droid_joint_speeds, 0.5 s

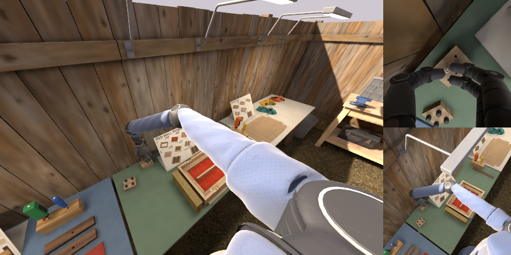R joints 81 5 -118 50 -62 10 -90, 945 -24 49, 0 0 -100, -65 -76 0, 8, tips 0 -16 158, 15 14 160, -15 15 160. Torso joints 896. Base. Camera 137 -44 926, 70 -38 -60, -47 -88 0

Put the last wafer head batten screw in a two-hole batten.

[0.16, 0.33, 0.00, 0.80, 0.02, -0.23, 0.11, 0.96, 0.000, 0.000, 0.000, 0.000, 0.000, 0.000, 0.000, 0.000, 0.000, 0.004, 0.000, 0.000, 0.000]
